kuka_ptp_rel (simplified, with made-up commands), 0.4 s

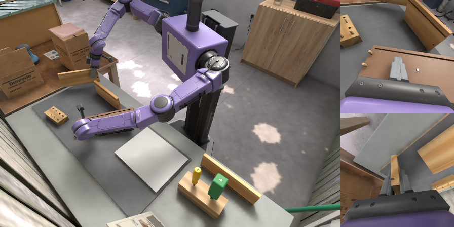R joints 124 66 40 114 59 67 -136, 516 -333 851, 32 -6 -94, 22 98 1, 19. L joints 73 11 95 35 105 90 -121, 614 12 823, -21 -75 -63, -96 27 0, 0. Torso joints 697. Base. Camera 614 773 1624, -35 -58 -74, -87 48 4

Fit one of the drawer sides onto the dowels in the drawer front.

R: PTP_REL {A1 3.34, A2 -5.95, A3 7.08, A4 -8.63, A5 17.28, A6 9.77, A7 -3.19}
R: GRIP(0.3)
